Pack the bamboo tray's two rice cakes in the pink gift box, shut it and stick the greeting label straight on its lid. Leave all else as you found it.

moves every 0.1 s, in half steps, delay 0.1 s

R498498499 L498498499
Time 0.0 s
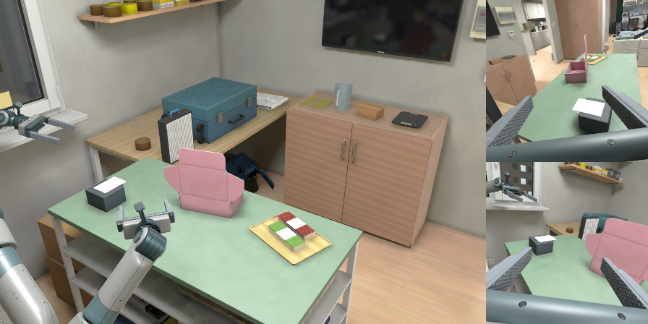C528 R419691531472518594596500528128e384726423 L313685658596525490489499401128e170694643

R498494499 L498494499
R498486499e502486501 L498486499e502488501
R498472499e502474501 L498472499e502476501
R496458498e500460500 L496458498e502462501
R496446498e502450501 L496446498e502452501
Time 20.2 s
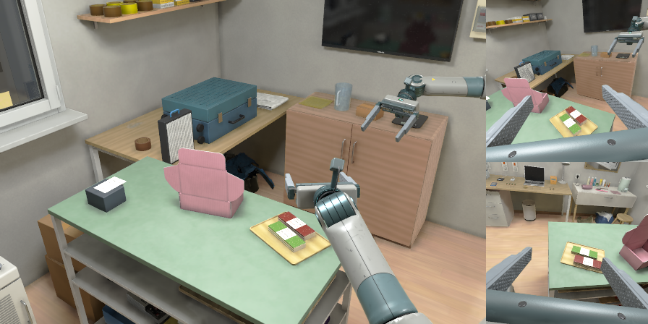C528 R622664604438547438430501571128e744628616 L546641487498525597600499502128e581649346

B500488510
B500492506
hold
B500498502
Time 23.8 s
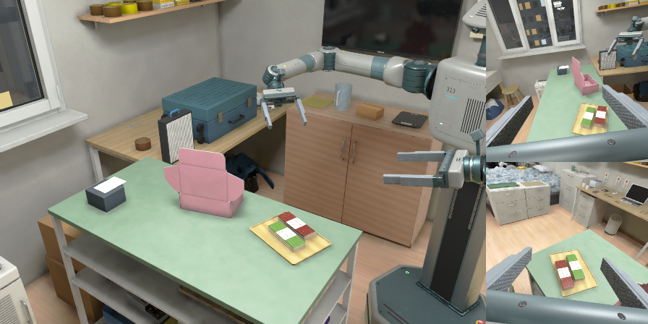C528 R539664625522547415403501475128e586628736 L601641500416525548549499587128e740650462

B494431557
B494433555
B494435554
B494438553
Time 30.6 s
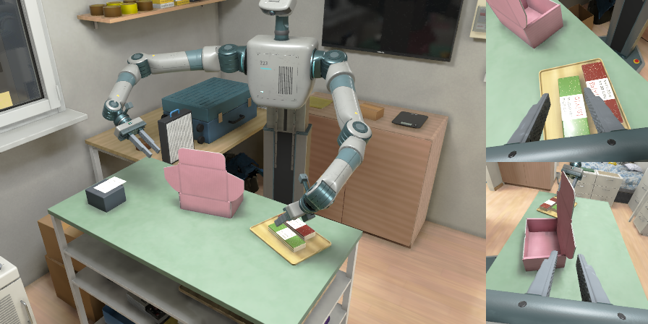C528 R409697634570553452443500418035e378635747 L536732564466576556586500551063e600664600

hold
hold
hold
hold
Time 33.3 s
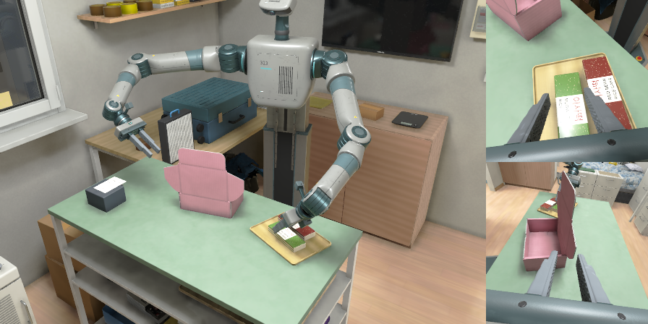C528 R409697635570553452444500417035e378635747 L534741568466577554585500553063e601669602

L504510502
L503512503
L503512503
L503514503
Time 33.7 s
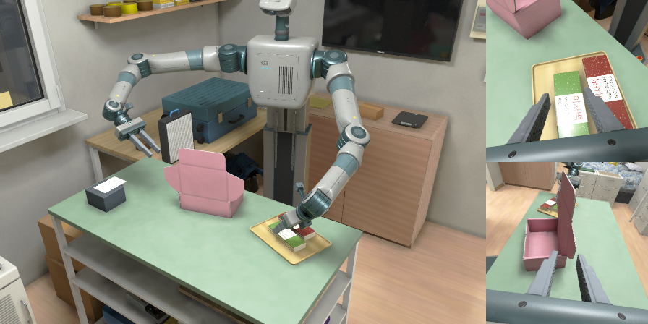C528 R409697635570553452444500417035e378635747 L535743568466577554585500553063e600670602

L504514502
L504512502
L502512501
L501512503
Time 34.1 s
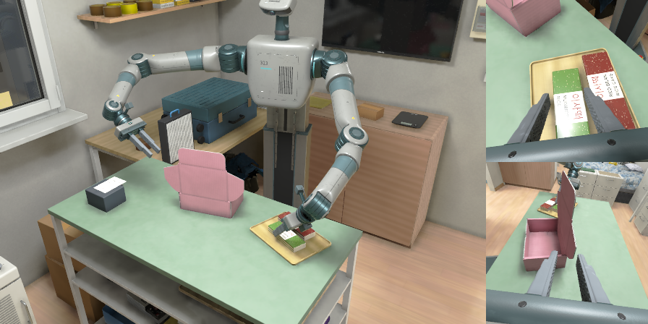C528 R409697635570553452444500417035e378635747 L535746568466577554585500553063e599671603

L503512503
hold
L504502502
hold
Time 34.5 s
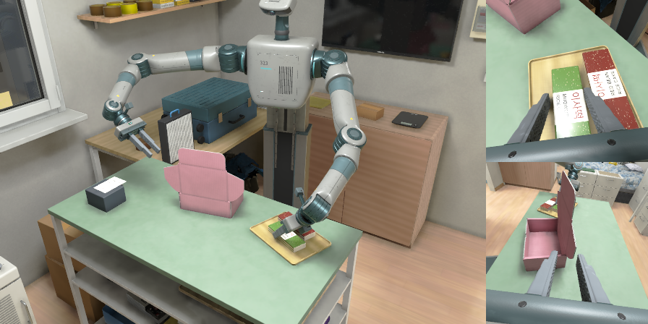C528 R409697635570553452444500417035e378635747 L535748568466577554585500553063e597671603

hold
hold
L503498503499498502493
hold
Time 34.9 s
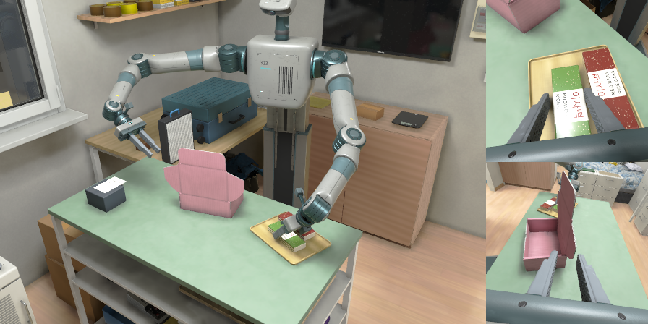C528 R409697635570553452444500417035e378635747 L535748567466577554585500553057e597671603

L503498503499498502493
hold
hold
hold
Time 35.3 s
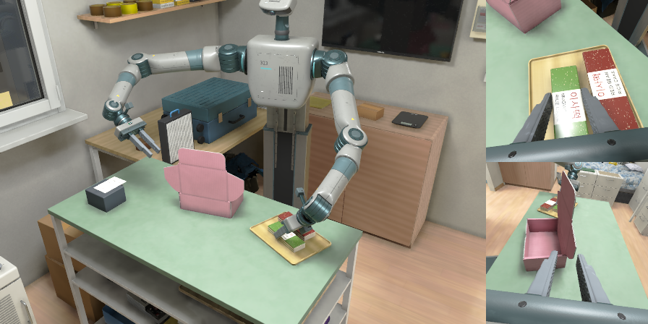C528 R409697635570553452444500417035e378635747 L535748568465577554584500554053e599672603

L503496503500500500495
hold
hold
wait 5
L503460503500500500504
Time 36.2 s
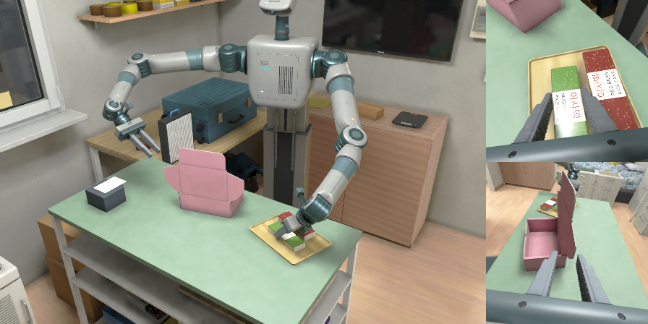C528 R409697635570553452444500417035e378635747 L535748568465577554584500554053e599672603

L500426509500498500500
L494408524499488502500
L488416547501480503500
L479436572502468501500
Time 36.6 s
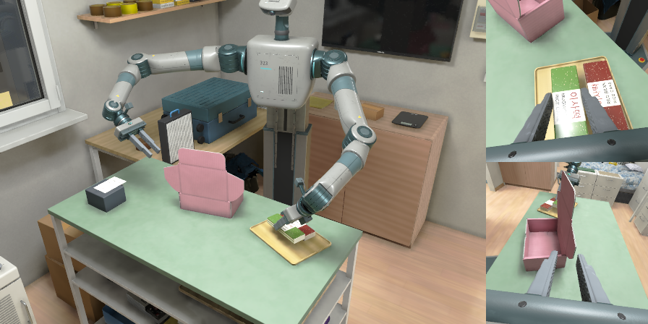C528 R409697635570553452444500417035e378635747 L533736571463577551581501558052e611669603

L471450590502460501500e612512528
L465460605502454501500e612512534
L460462616503450503500
L457464621503446503500
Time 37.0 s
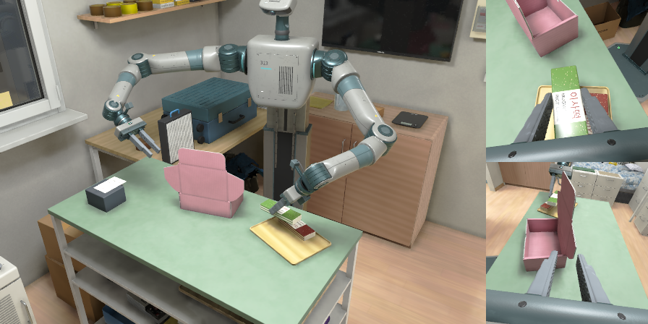C528 R409697635570553452444500417035e378635747 L528729586451578540564501577052e631671608

L456464620503446503500
L446466612503452503500
L433472602503462503500
L415478585504474502500
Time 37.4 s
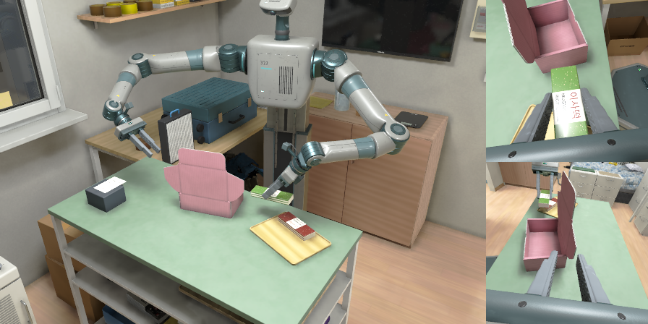C528 R409697635570553452444500417035e378635747 L519723605441577525540501592052e640673613

L397486570504484502500
L384492556
L377494551
L374496547
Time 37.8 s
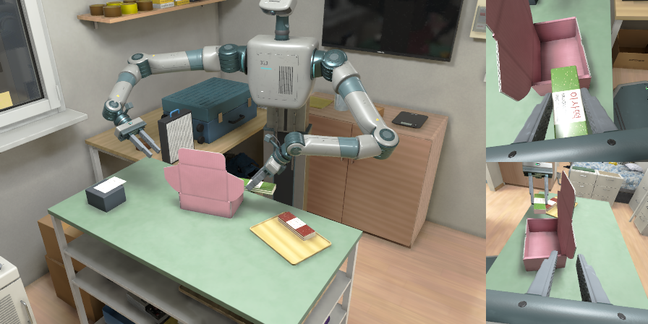C528 R409697634570553452444500417035e378635747 L500722615439576522533499594052e625678610

L373494545
L373496545
L373496545
L373496545
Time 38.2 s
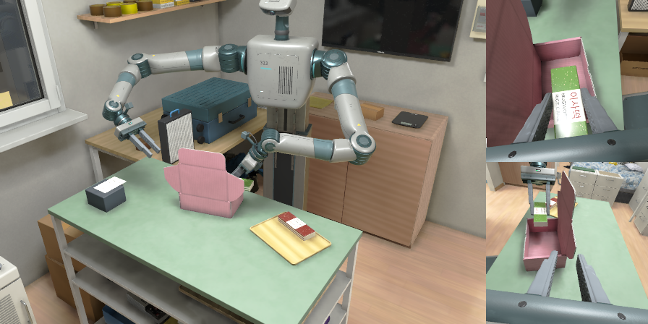C528 R409697635570553452444500417035e378635747 L478722622439576522534499594052e604681608

L374494543
L401494537
L442496522
hold
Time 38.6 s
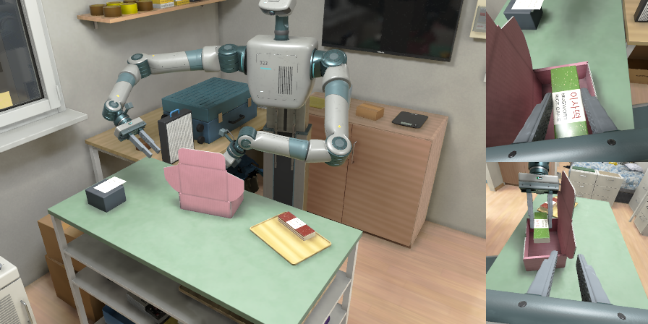C528 R409697635570553452444500417035e378635747 L460722629440577522534499594052e585682610

hold
hold
hold
L501496503
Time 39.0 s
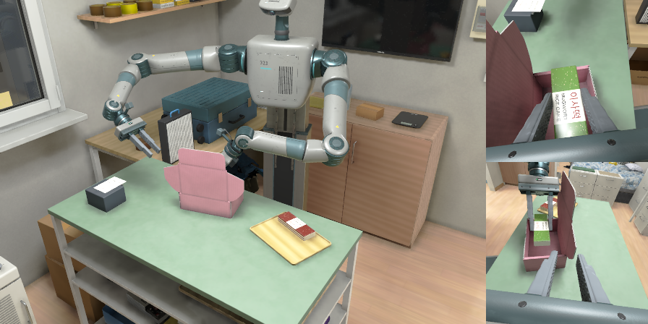C528 R409697635570553452444500417035e378635747 L460722629439576522533500594052e585683610

hold
L502516501
L503548499498498499500
L503576497
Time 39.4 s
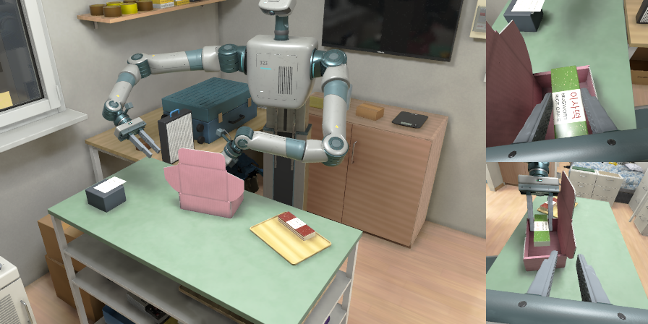C528 R409697635570553452444500417035e378635747 L459725628439576522533500594052e585684611

L503590499
L501590498
L503584499
L503566499
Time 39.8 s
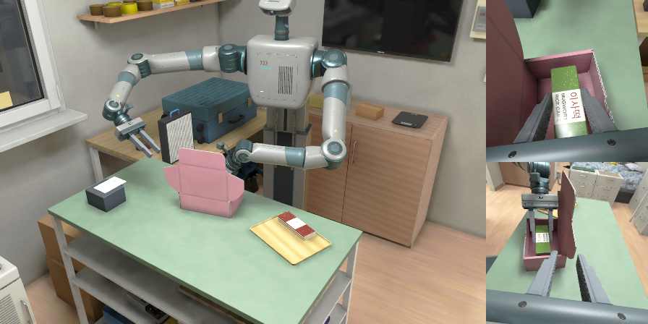C528 R409697635570553452444500417035e378635747 L459740628439577521533500595052e585690615

L504550500
L504532500
L504516502
hold
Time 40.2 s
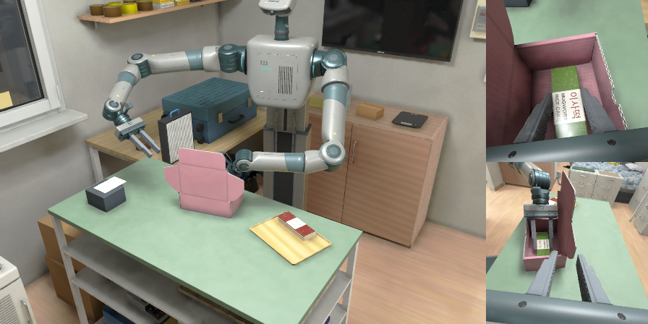C528 R409697635570553452444500417035e378635747 L459748628439577521532500595052e585693617

L502498501500500500516
L502498501
hold
hold
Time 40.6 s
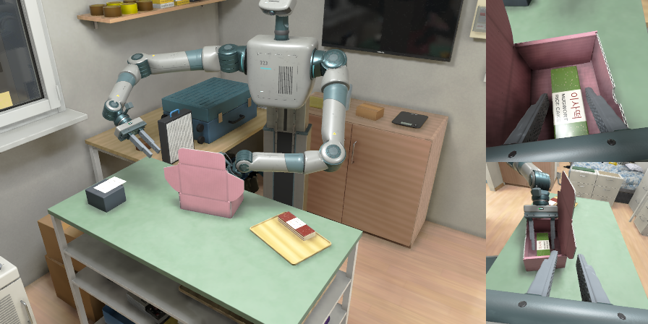C528 R409697635570553452444500417035e378635747 L459748628439577521532500595068e585693617

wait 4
L503456503
L505414504e500460471
L508384506
L517384505
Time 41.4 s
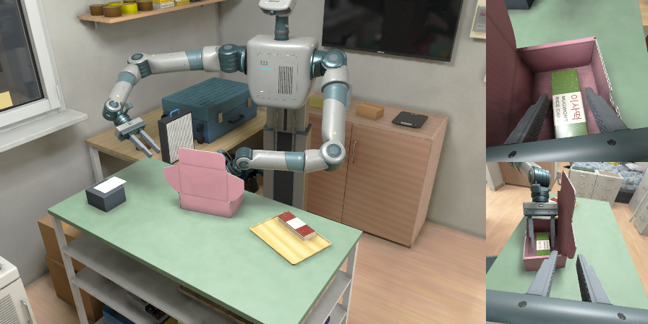C528 R409697635570553452444500417035e378635747 L459740628439577521532500595068e586689614

L538402497
L561426485
L590456474
L609476467
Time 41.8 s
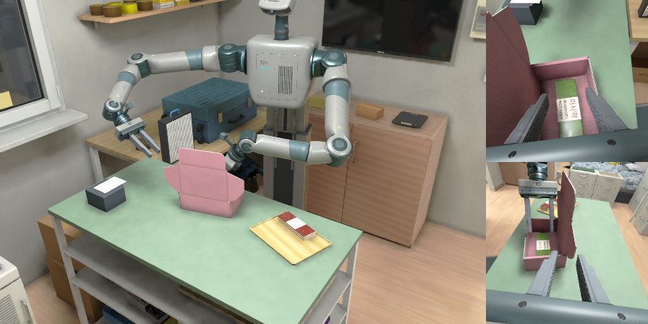C528 R409697635570553452444500417035e378635747 L466724627439577520532500595068e593682609

L621488464
L624494461
L624496461
L625496459
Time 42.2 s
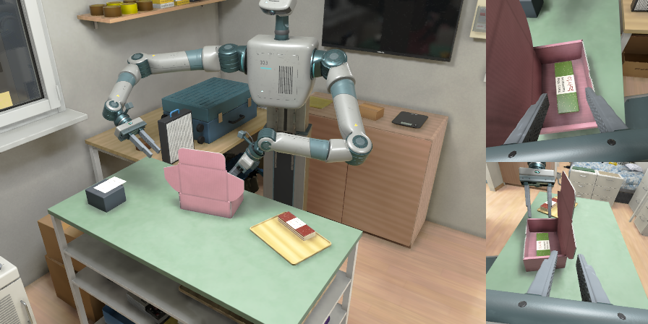C528 R409697635570553452444500417035e378635747 L485722620439577521532500595068e614680609

L625496459
L623498458500502500500
L621500455499506502500
L616504451501512503500
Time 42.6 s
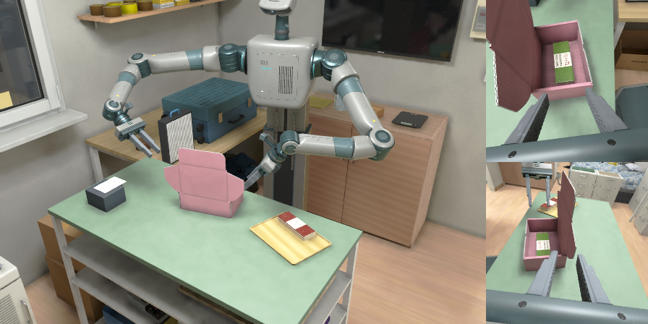C528 R409697635570553452444500417035e378635747 L506722613439577521533500595068e634676612

L611508442503522503500
L603514434505532504500
L596520426507540505500
L590524420506548507500
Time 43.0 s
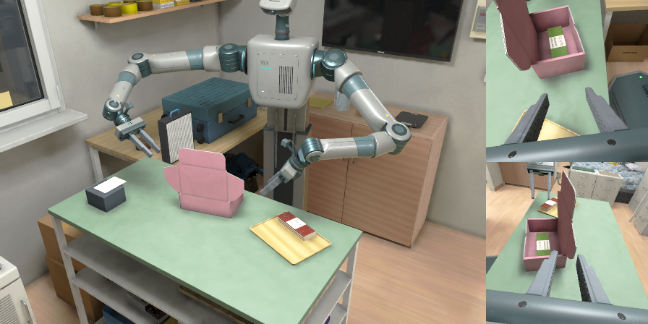C528 R409697635570553452443500417035e378635747 L524724603441575530545500589068e644672614

L587526416507552510500
L585526415506556511500
L585526417507554510500
L580526422507552510500
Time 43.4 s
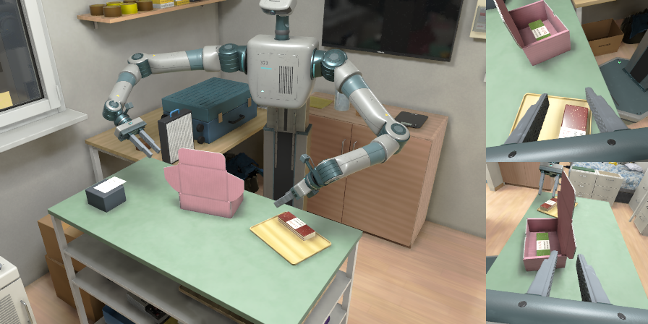C528 R409697635570553452444500417035e378635747 L539729589449570550569499572068e636672611

L560518443504538506500
L534510471501522503500
hold
hold
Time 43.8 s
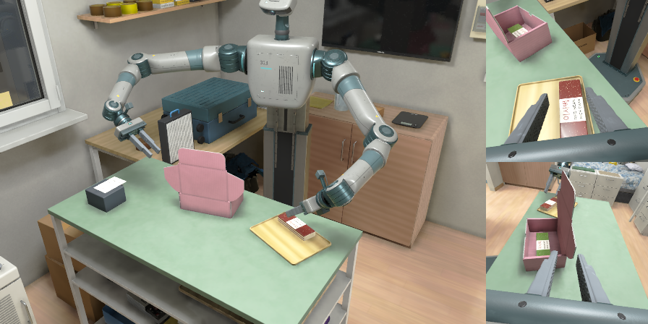C528 R409697634570553452444500417035e378635747 L548732580457566561582501557068e626671607

hold
hold
hold
hold
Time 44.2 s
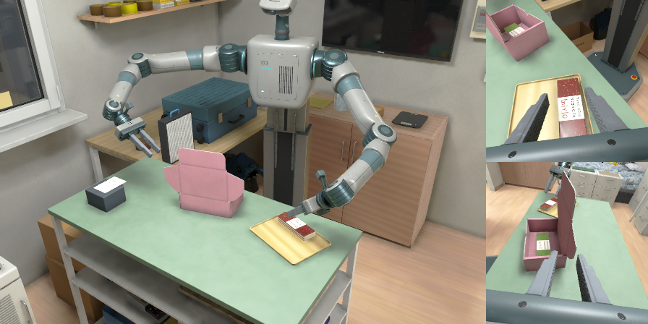C528 R409697635570553452444500417035e378635747 L548732580458567561583501556068e626671607

L500498500
hold
hold
L502500501
hold
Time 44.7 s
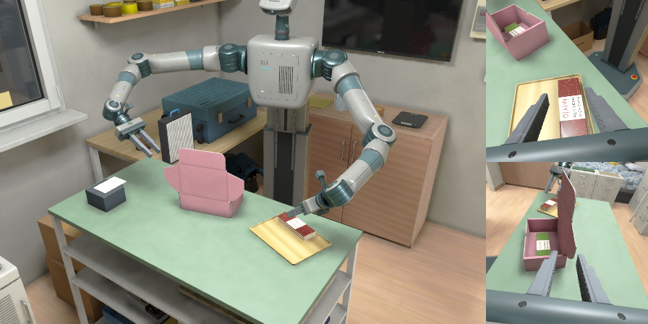C528 R409697635570553452444500417035e378635747 L548732579458567561583500556068e625671606

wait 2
L495524517502502501500
L489546530
L486560531
L493556521
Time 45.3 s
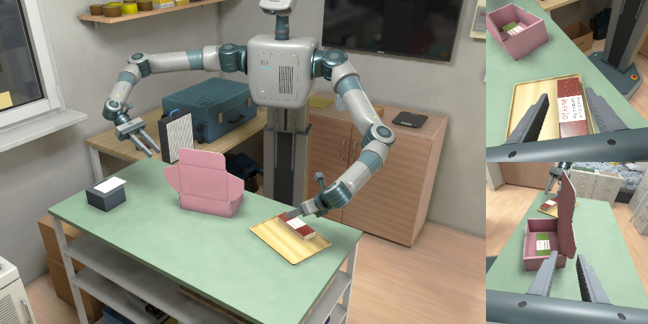C528 R409697635570553452444500417035e378635747 L546737582458567562583500556068e624674608

L497550512
L499544506
L501530503
hold
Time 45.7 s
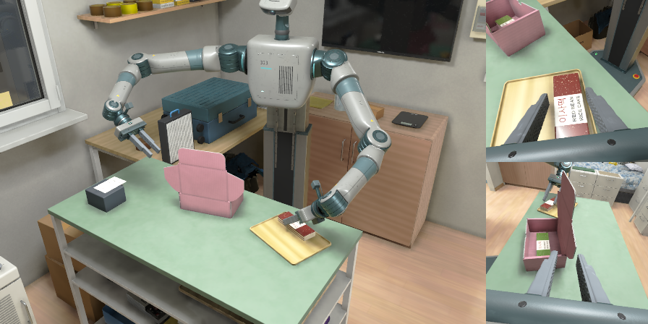C528 R409697635570553452444500417035e378635747 L545745584458567562583500556068e622678609

hold
L504498502500500500493
hold
hold
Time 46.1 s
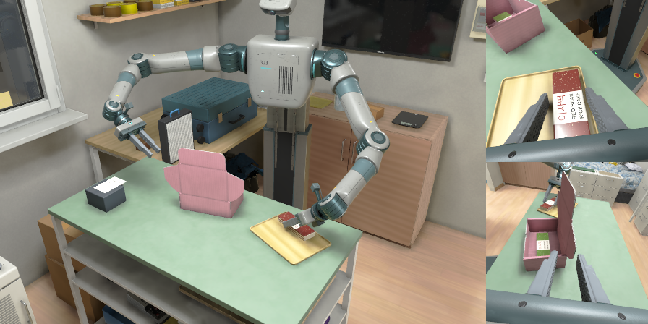C528 R409697635570553452444500417035e378635747 L545746584459567562583500556061e621678609

L502498501500500500493
hold
L501498503500500500493
hold
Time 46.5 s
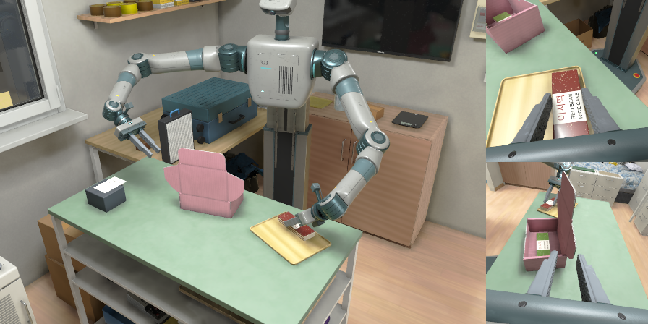C528 R409697635570553452444500417035e378635747 L546746584459567562583500556055e621678609

hold
hold
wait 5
R511494496524512480500 L503460503
R517490490550524461500e498502460 L497426507500496500500
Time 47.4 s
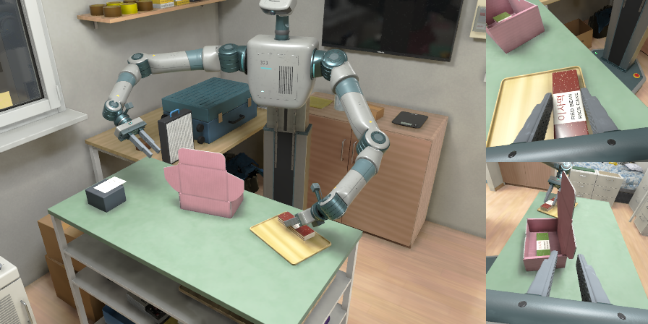C528 R409697635570553452443501418035e378635746 L545746584459567562583500556053e622677609

R524486485569532443500e498500445 L480406520498486499500
R527484483575536439500e499504443 L463412538500474500500e571478512
R527484483578536438500e500508445 L442430562500458500500e583492526
R528484482578536438500e502510451 L426444579501446503500e587500536
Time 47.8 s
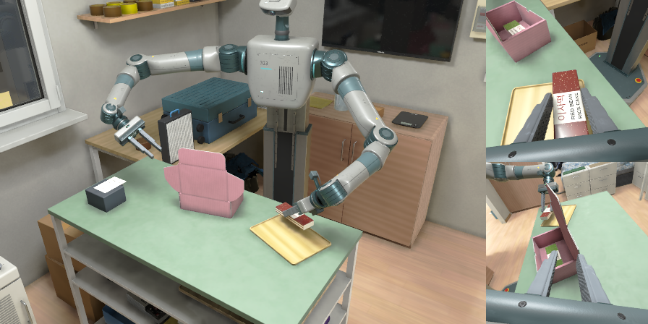C528 R412695632578547458438548438035e378636738 L541733587454568557578500563053e634673610

R526484481578536438500e503510458 L415452589501438503500
R524484480578536438500e504510462 L408456590501438503500
R522484479578536438500e503508460 L403460586503444503500
R522486479579532439500 L397466579503452503500
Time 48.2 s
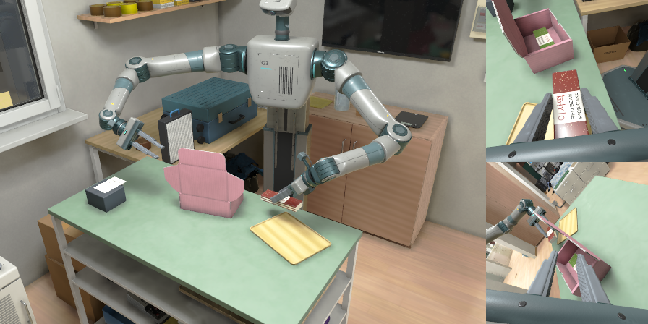C528 R416693629584536460455587482035e379637732 L527726601438569538552500586053e645674616

R522486479582528442500 L388474571502466505500
R523486482586520444500 L379482562500478504500
R524486485590516446500 L371490555
R525484483590512446500 L369492549
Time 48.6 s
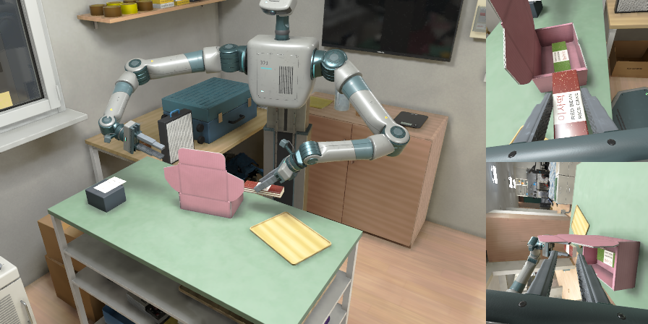C528 R420691625589525461487594533035e379638725 L508722613430567525534500594053e636678614

R524484485590510446500e510502437 L368496547
R525484483590508446500 L368496547
R525482483590506446500 L367496548
R525482483591506446500 L370496547
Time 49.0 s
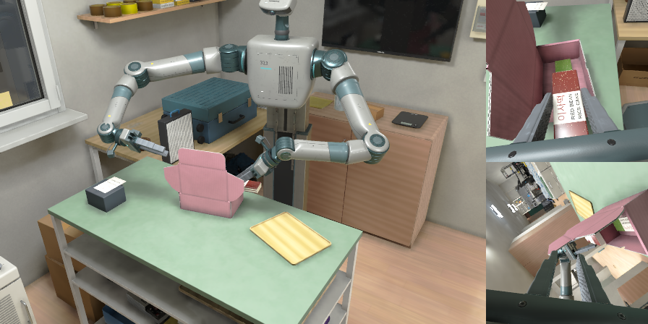C528 R423689622593515467517564575035e381638716 L485722620430567525533500594053e614683611

R523482482591508446500 L370496547
R521484481586508448500 L376494544
R516488488561506461500 L411494533
hold
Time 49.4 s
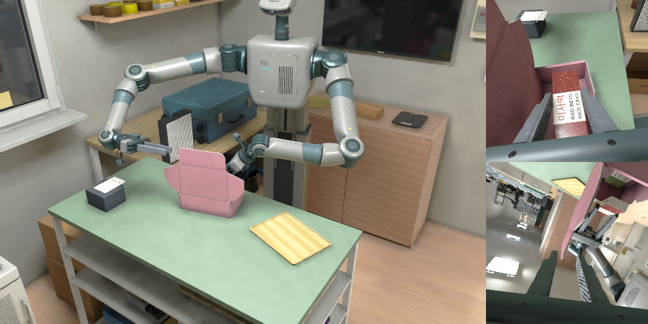C528 R426686619594503467532511594035e383640711 L463722628430567525534500594053e593686611

hold
R506494501503500499500
hold
hold
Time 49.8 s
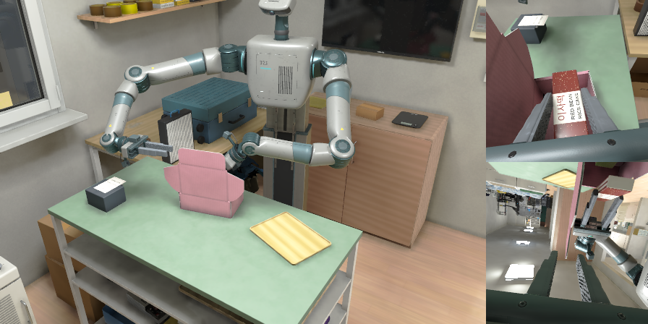C528 R427686618594500467533500594035e383640711 L459722629430567524533500594053e592686611

L501498503
hold
L504502502
L503530499
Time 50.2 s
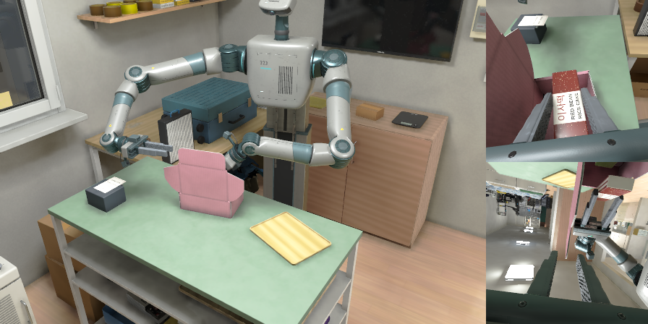C528 R427686618594500467533500594035e383640711 L459722629430567525533500594053e591686611

L502562496
L502582496
L502582496500498500500
L503568497
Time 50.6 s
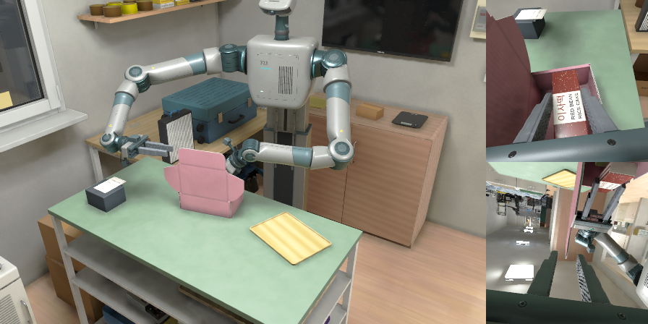C528 R427686618594500467533500594035e383640711 L459732628430567525534500594053e592691615

L503550499
L504528500
hold
hold
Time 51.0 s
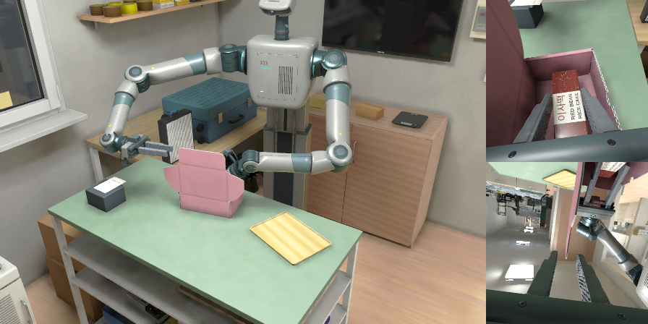C528 R427686618594500467533500594035e383640711 L459740628430567524533500594053e592694617

L502498501501500498516
hold
hold
hold
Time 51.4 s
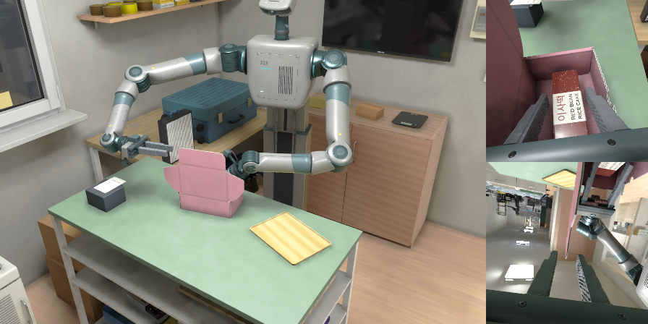C528 R427686618594500467533500594035e383640711 L459740628430567525533499594069e591694617

hold
L504498502
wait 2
R522498494e504496486 L504454506
R542498488 L509412510
R560498483 L524386506
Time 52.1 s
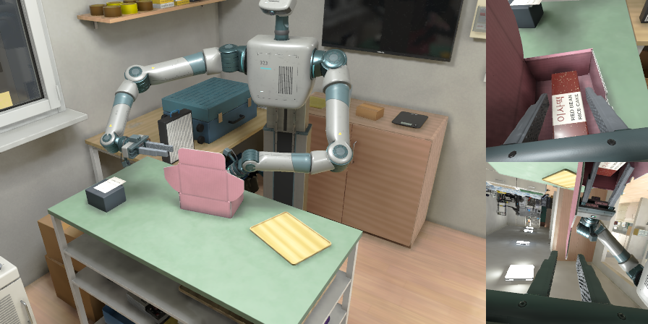C528 R430686617594500467533500594035e383640710 L459735629430567524533500594069e592692615

R564498480 L546396500
R564498478 L576420487e567456468
R562498479502500501472 L603442475
R545498487 L619458467
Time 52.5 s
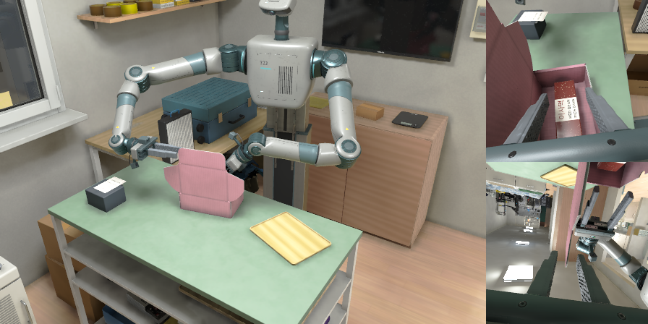C528 R440686613594500467533500594034e384640707 L469720627430567524532500595069e601684610

L627466464
L629468465
L622470466
L587478477
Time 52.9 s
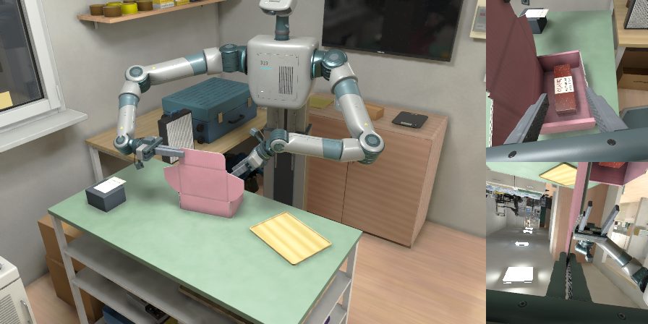C528 R443686613594500467533500594004e384640707 L491715621430567524532500595069e622679610

L547488488
hold
hold
hold
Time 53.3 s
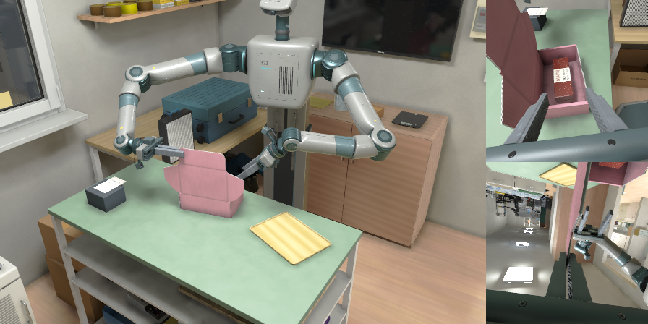C528 R443686613594500467533500594004e384640707 L496713619430567525533500594069e628677610

hold
R510498513472500509500 L515494491500498504482
R512500523443500521500 L526488481499496506500
R515506531423500527500e495518526 L536486472501494507500
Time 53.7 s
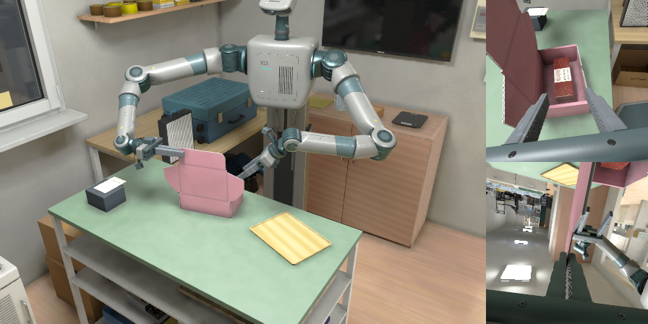C528 R443686614594500467533513594005e383641709 L498713618429566524532500595051e630677611

R516508533415500530497 L537484470501494507500
R514516532415500530497 L537484470501494507500
R511520529415500530500 L538486469501494507500
R509522524415500530504 L538484469502494510500
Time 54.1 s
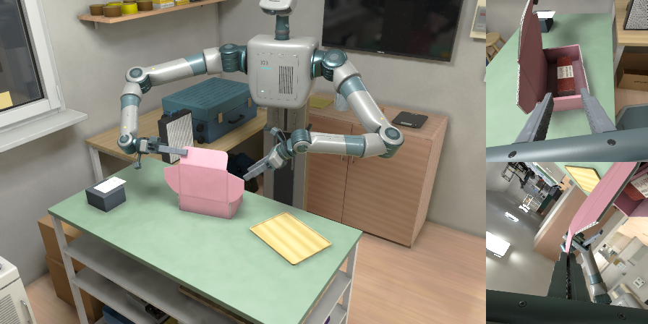C528 R445689619594500467526560575003e382644715 L504710612426563522529501596051e637676613

R509524524415500530500 L538486469502494510500
R510532522415500530500e503532512 L536486468503492508500
R508536517415502530500e505532509 L533486469501492507500
R506540511415502530497 L528488466501494507500
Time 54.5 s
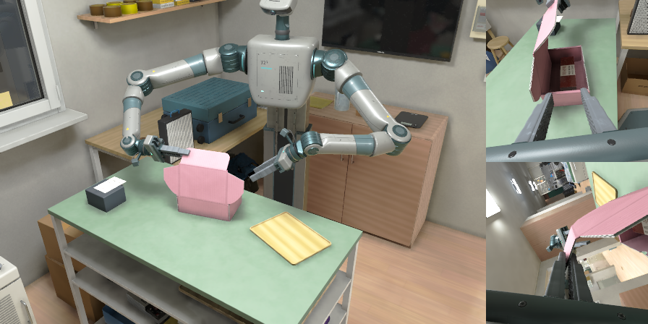C528 R446693623594500467513592536006e382649718 L510708607422559520525500597051e644675616

R504542506415502530500 L523488467501494507500
R502538501415500530500 L518490464501494507500
R502536501414500532504 L514490464501494507500
R500536496415500530500 L506492461501496507500
